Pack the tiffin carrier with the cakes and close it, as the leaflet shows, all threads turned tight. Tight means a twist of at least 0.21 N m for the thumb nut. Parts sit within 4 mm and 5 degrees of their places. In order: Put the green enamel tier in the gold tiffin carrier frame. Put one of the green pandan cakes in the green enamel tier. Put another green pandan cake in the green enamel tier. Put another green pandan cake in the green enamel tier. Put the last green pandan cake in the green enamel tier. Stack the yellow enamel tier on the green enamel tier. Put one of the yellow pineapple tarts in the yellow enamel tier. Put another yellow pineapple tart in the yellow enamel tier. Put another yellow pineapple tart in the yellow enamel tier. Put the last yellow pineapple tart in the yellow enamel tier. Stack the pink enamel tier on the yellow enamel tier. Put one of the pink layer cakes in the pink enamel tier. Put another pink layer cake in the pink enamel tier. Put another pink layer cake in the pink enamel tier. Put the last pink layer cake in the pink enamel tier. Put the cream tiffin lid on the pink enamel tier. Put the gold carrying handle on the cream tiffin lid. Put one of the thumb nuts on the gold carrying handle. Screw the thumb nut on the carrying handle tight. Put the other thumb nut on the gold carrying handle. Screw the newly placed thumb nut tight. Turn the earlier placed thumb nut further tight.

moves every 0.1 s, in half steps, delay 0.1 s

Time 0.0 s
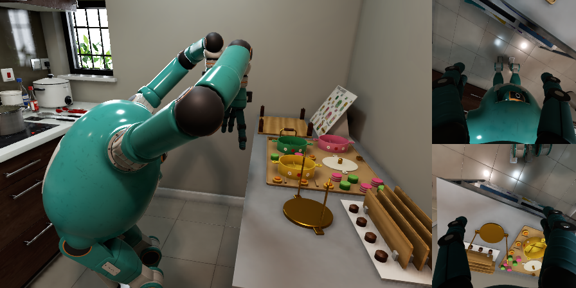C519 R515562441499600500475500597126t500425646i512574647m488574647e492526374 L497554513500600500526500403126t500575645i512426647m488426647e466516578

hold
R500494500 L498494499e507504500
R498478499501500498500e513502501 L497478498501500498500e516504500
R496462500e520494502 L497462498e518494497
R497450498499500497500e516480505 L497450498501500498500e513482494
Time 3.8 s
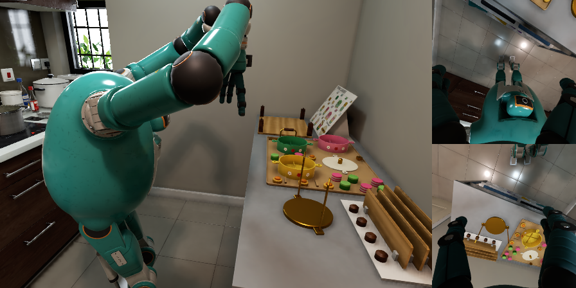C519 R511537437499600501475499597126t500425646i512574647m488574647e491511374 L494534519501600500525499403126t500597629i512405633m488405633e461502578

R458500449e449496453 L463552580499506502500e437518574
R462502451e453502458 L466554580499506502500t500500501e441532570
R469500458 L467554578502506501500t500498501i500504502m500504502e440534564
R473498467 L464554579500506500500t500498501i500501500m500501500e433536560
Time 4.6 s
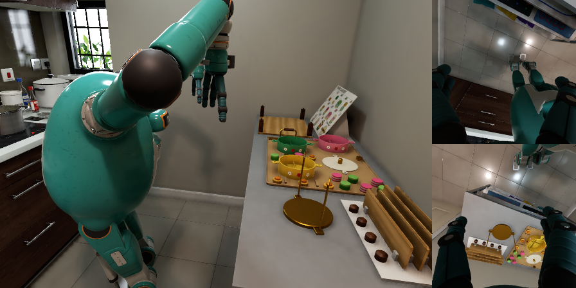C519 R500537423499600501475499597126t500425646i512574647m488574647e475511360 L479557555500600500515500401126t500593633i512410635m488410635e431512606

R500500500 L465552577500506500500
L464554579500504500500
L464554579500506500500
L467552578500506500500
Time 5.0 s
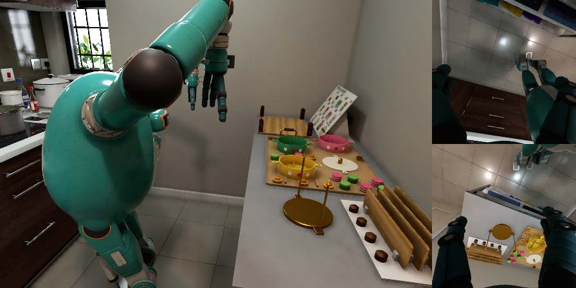C519 R499536423499600501475499597126t500425646i512574647m488574647e475510360 L471569572500600499511499401126t500593633i512410635m488410635e412518613

L467554578502506501500
L466554580502506501500
L465552577501506498500
L466550575501506498500
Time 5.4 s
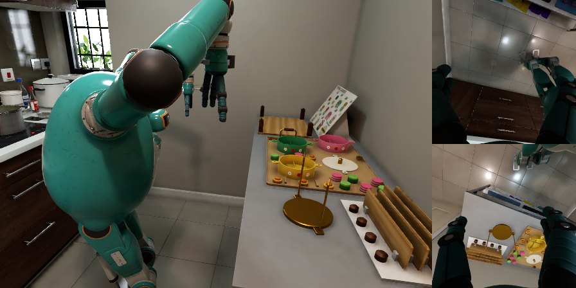C519 R500537423499600501475499597126t500425646i512574647m488574647e475510360 L464581590499600500506500400126t500593633i512410635m488410635e395519613

L473542561
L480530544500502500500
L490516524
hold
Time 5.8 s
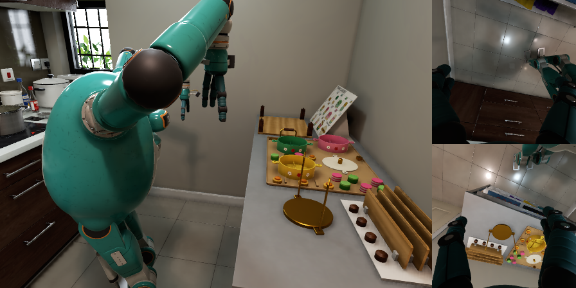C519 R500536423499600501475499597126t500425646i512574647m488574647e475510360 L458590602500600500503500400126t500593633i512410635m488410635e386517611

hold
hold
hold
hold
B501501495
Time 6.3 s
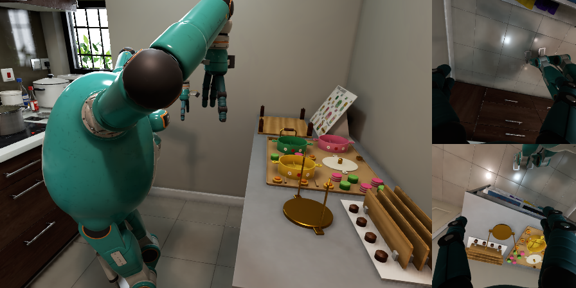C519 R500536423499600501475499597126t500425646i512574647m488574647e475510360 L458590602500600500503500400126t500593633i512410635m488410635e386517611

B502501486
B504502476
B506503466
B508505458
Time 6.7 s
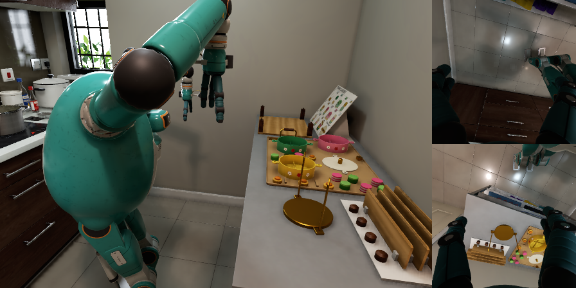C519 R498536420499600501479499598126t500425646i512574647m488574647e471510358 L464590601500600500499500400126t500593633i512410635m488410635e392517613

B509505449
B511506442
B512506436
B513507430
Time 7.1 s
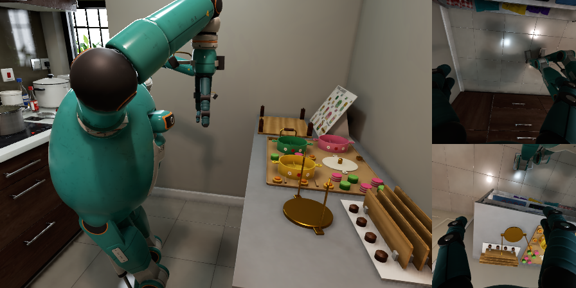C519 R492536411500600501494499600126t500425646i512574647m488574647e456510353 L485590594500600500484500401126t500593633i512410635m488410635e416517617

B513507426
B514507423
B514507421
B515507420
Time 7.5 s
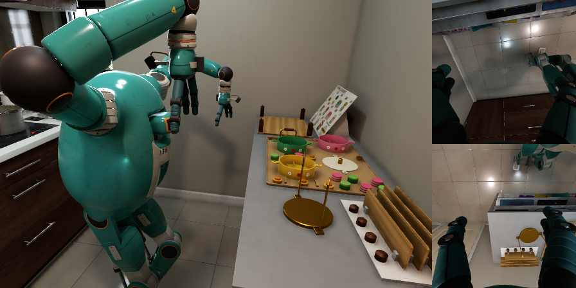C519 R480536399500600501516499599126t500425646i512574647m488574647e432510351 L515590579500600500462500407126t500593633i512410635m488410635e452517617

B515507421
B514507423
R500500500499500502500 B513507426
B512507431
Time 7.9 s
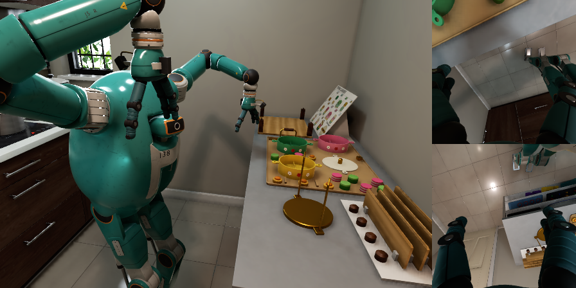C519 R465537388500600501540499592126t500425646i512574647m488574647e406510354 L542590555500600500441500419126t500593633i512410635m488410635e490517607

B511506437
B511505443
B509505450
B507504458
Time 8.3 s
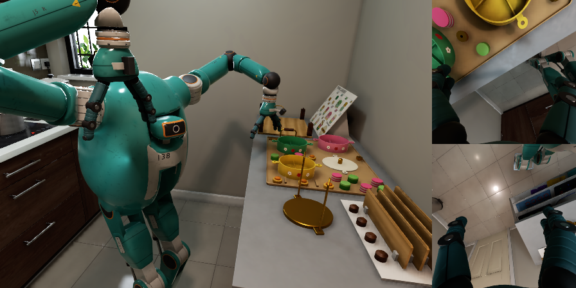C519 R451536383500600501557500582126t500425646i512574647m488574647e387510361 L559590532500600500426500432126t500593633i512410635m488410635e519517592

B506503467
B504503476
B502502486
L500500500
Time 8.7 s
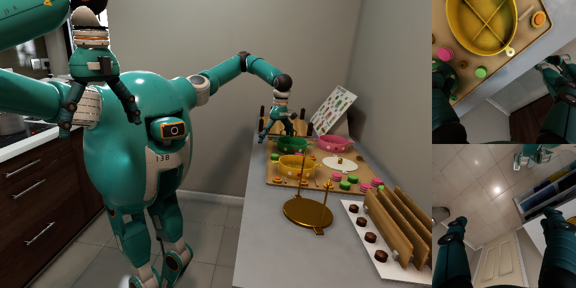C519 R443536382500600501565499576126t500425646i512574647m488574647e377510366 L566590517500600500420500441126t500593633i512410635m488410635e533517582

hold
hold
hold
hold
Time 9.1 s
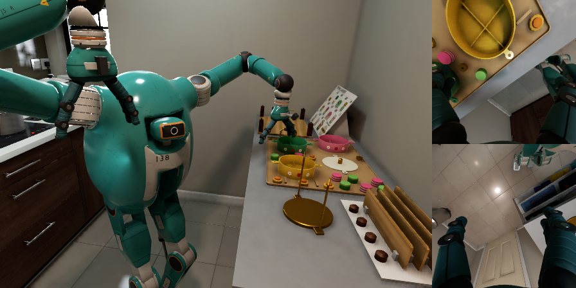C519 R442536382500600501566500575126t500425646i512574647m488574647e376510366 L567590516500600500419500441126t500593633i512410635m488410635e534517581

L513506522
L527510544
L538516565
L547520580
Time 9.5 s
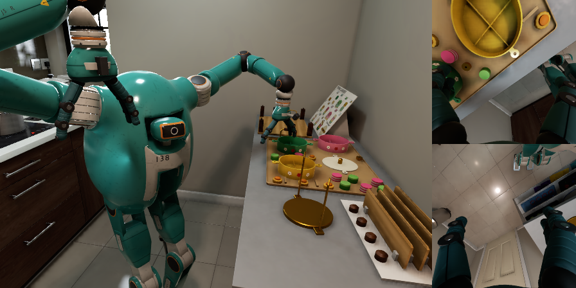C519 R442536382500600501566500575126t500425646i512574647m488574647e376510366 L570591521500600500419500441126t500593633i512410635m488410635e532517583

L551522585
L551522585500498500500
L551520585
L550522584
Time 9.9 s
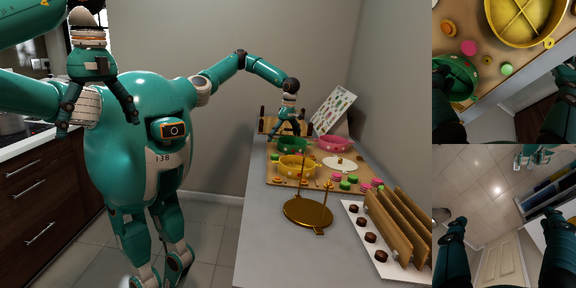C519 R442536382500600501566500575126t500425646i512574647m488574647e376510366 L581595539499600500419499441126t500593633i512410635m488410635e528515586

L550522584501500498500
L551520585
L551520585
L549520581
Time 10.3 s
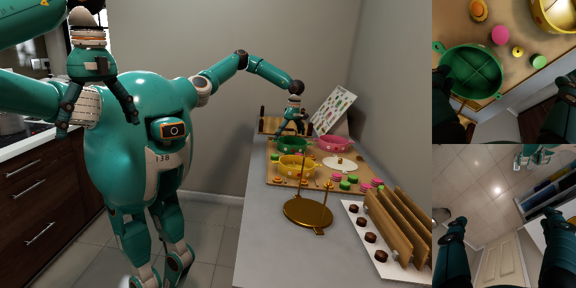C519 R442536382500600501566500575126t500425646i512574647m488574647e376510366 L592600558499600500419499441126t500593633i512410635m488410635e528516585

L540516566501498498500
L528512547
L513506524501500498500
hold
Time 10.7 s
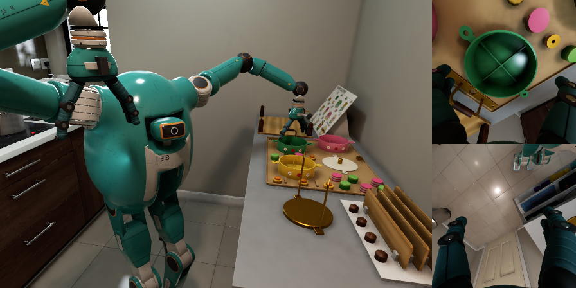C519 R442536382500600501566500575126t500425646i512574647m488574647e376510366 L601603572499600500420499440126t500593633i512410635m488410635e532519583

L500500500
hold
L500502500
L497518498
L495536497
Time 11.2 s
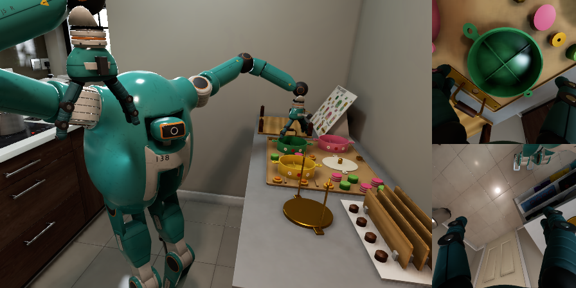C519 R442536382500600501566500575126t500425646i512574647m488574647e376510366 L601604573500600500420500440126t500593633i512410635m488410635e532519583

L497542498
L497536501
L499520502
L500506500
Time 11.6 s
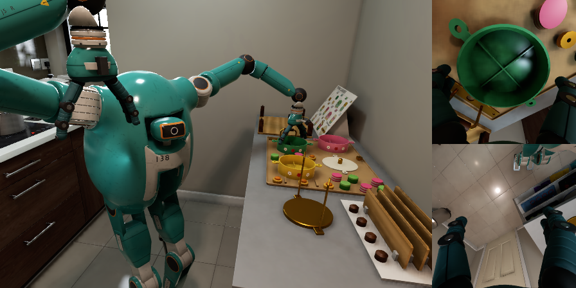C519 R442536382500600501566500575126t500425646i512574647m488574647e376510366 L600612573500600500420500440126t500593633i512410635m488410635e534521582

hold
hold
Lt500498502i500502503m500502503
Lt500490508i500510508m500510508
hold
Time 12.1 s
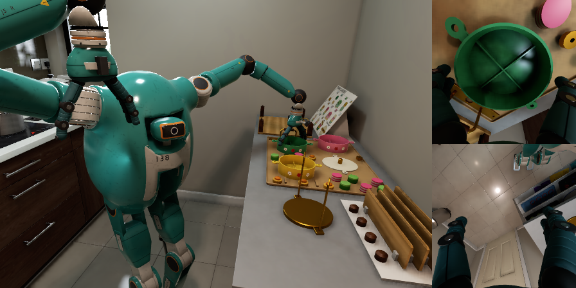C519 R442536382500600501566500575126t500425646i512574647m488574647e376510366 L600613573500600500420500440126t500592634i512410636m488410636e535521582

Lt500489508i500513508m500513508
Lt500488507i500513506m500508504
Lt500495502i500504502m500504502
Lt500485506i500510504m500511504
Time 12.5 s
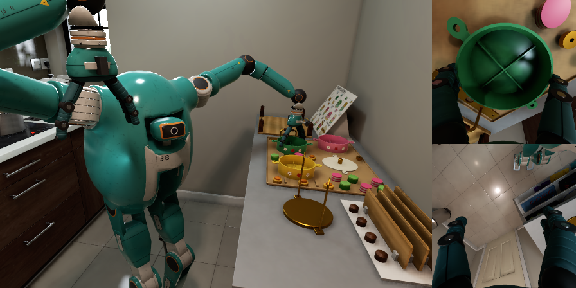C519 R442536382500600501566500575126t500425646i512574647m488574647e376510366 L600612573500600500420500440126t500584640i512419643m488418642e534521582

Lt500474509i500519507m500520507
L500498500t500471509i500523507m500523507
L498476499500496500500t500471509i500524507m500523507
L495450492500488500500t500471509m500523508
L483438471500476500500i500522507
L466440444500468500500e471482517
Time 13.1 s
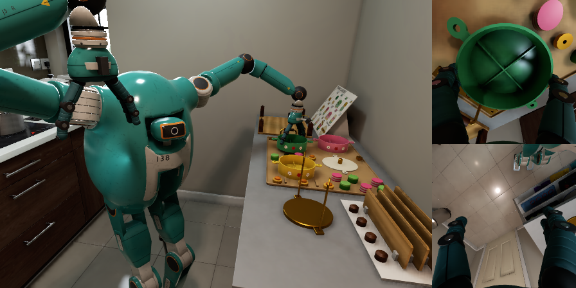C519 R442536382500600501566500575126t500425646i512574647m488574647e376510366 L600607572500600500422500437126t500582641i512421643m488420643e533519583

L457452427500464500500
L454464421499464502500
L451472419499464502500
L449472418499464502500
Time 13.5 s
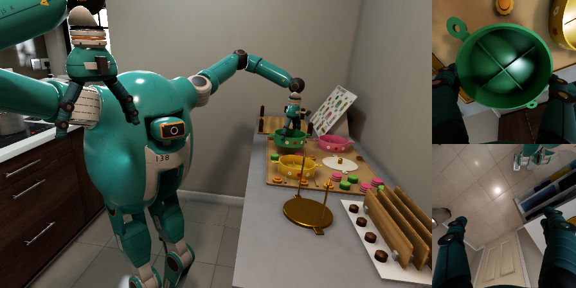C519 R442536382500600501566500575126t500425646i512574647m488574647e376510366 L591597558500600500441500419126t500582641i512420643m488420643e527515587

L449470418499464502500
L449470418499462502500
L451470419499462502500
L453472420499464502500
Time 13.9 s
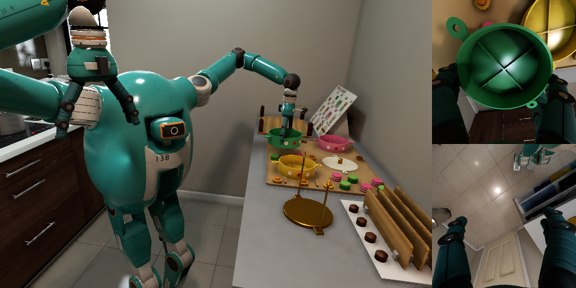C519 R442536382500600501566500575126t500425646i512574647m488574647e376510366 L580591540500600500466500406126t500582641i512420643m488420643e525514587

L451472419501464503500
L451472419501462503500
L451470419500462500500
L451470419500464500500
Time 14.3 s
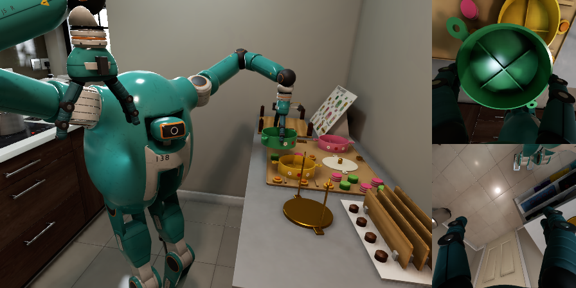C519 R442536382500600501566500575126t500425646i512574647m488574647e376510366 L569585522500600500493500400126t500582641i512420643m488420643e530515584

L451472419499464502500
L451472419499464502500
L451470419500462500500
L451470419500462500500e554510437
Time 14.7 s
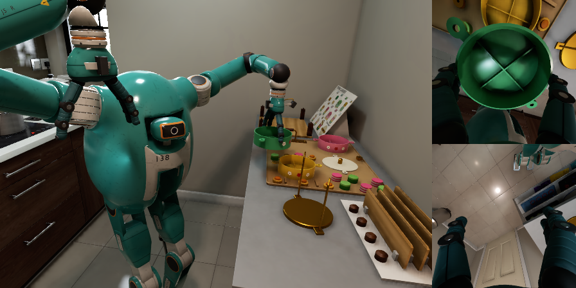C519 R442536382500600501566500575126t500425646i512574647m488574647e376510366 L558578504500600500521500402126t500582641i512420643m488420643e539519576

L453472420499464502500
L450472421501464503500
L450474421502464501500
L453470420500464500500
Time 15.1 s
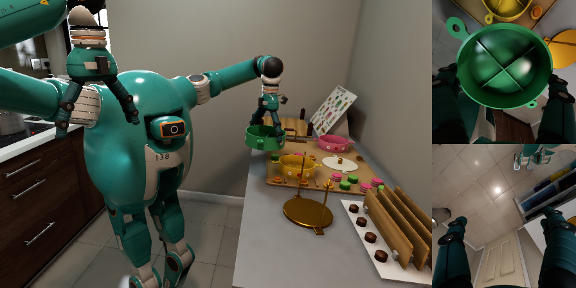C519 R442536382500600501566500575126t500425646i512574647m488574647e376510367 L547572487500600500547500412126t500582641i512420643m488420643e551521560

L453472420500462500500e530490404
L453474423500464500500e522484406
L459476436500470500500
L471480455500478500500
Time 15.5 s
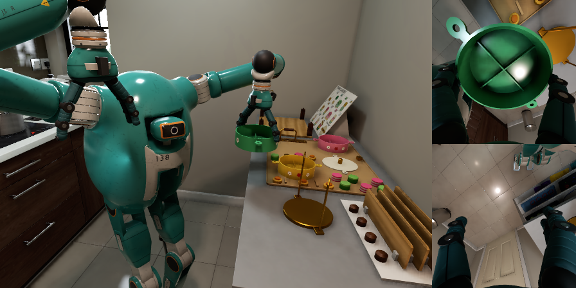C519 R442537382499600501566500575126t500425646i512574647m488574647e376510366 L536567469500600500569500428126t500582641i512420643m488420643e558520539

L486490477
hold
L500500500
hold
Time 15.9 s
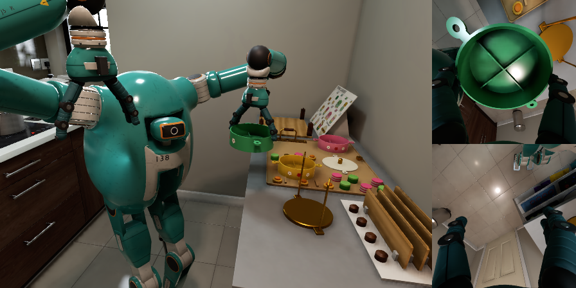C519 R442536382500600501566500575126t500425646i512574647m488574647e376510366 L532564462500600501576500435126t500582641i512420643m488420643e558518531

L504500498
L519498488
L539498474498498499500
L560500459
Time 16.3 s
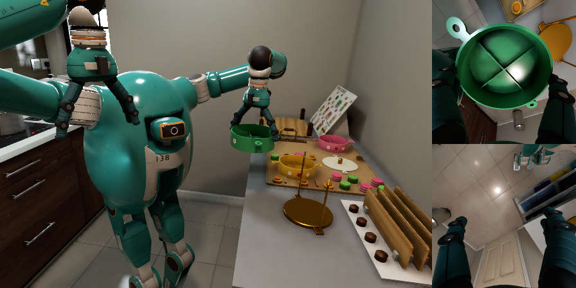C519 R442536382500600501566500575126t500425646i512574647m488574647e376510366 L534564461500600500576500435126t500582641i512420643m488420643e559518530

L575500450
L580498445
L580498445
L580498445
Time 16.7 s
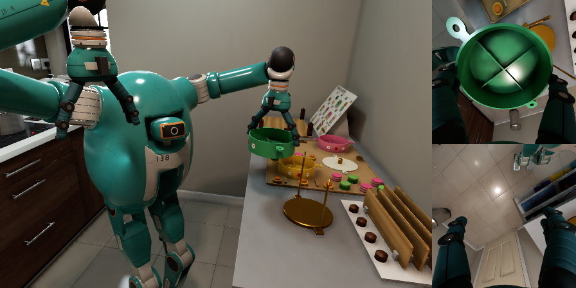C519 R442536382500600501566500575126t500425646i512574647m488574647e376510366 L549564451499600500577500436126t500582641i512420643m488420643e560521523

L579498447
L579500447499502497500
L573504448
L550518465
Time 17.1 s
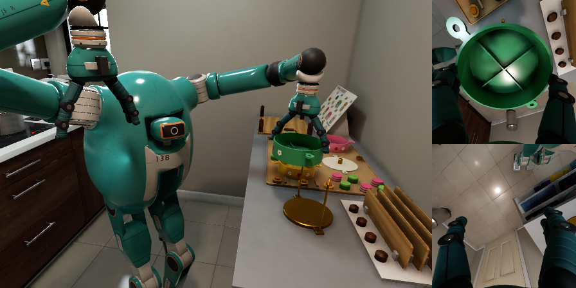C519 R442536382500600501566500575126t500425646i512574647m488574647e376510366 L566564439499600500576501435126t500582641i512420643m488420643e559523511

L525528482
L510520495
hold
L500498500
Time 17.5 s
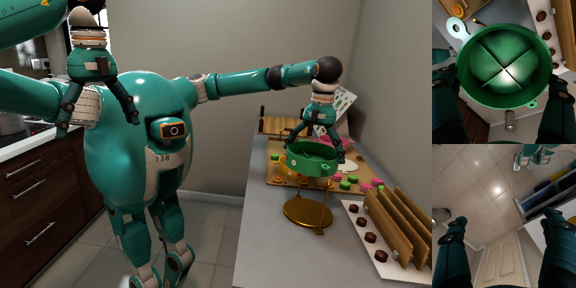C519 R442536382500600501566500575126t500425646i512574647m488574647e376510366 L574569434499600500576501435126t500582641i512420643m488420643e558526505

hold
L500500500
L511510502
L519520504
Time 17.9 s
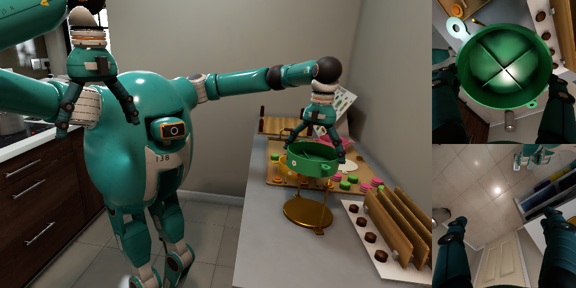C519 R442536382500600501566500575126t500425646i512574647m488574647e376510366 L574569434500600500576500435126t500582641i512420643m488420643e558526505

L519522504
L514518504
L508516502498498499500
L502514501
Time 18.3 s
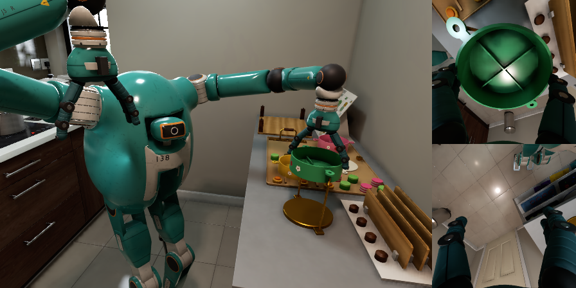C519 R442536382500600501566500575126t500425646i512574647m488574647e376510366 L578574435500600500576500435126t500582641i512420643m488420643e559528506

L500508500
hold
hold
hold
L500502500
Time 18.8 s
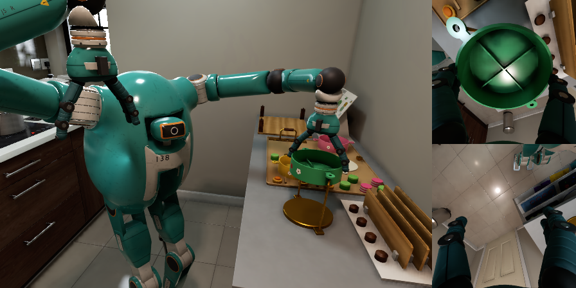C519 R442536382500600501566500575126t500425646i512574647m488574647e376510366 L578576435500600499577499436126t500582641i512420643m488420643e559529507

L499508502502502501500
L499510502e499498497
L500508500e498496499
L500504500e500498500
